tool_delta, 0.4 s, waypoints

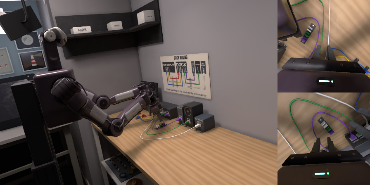R 79 480 1232, 30 94 16, 7 -18 98, 24. L 27 478 1334, -8 98 -16, -88 0 48, 22. Base. Camera 554, -3 22 98, 99 15 0

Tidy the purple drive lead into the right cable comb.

R503506500501500500500 L496505500500500500500 B498481485
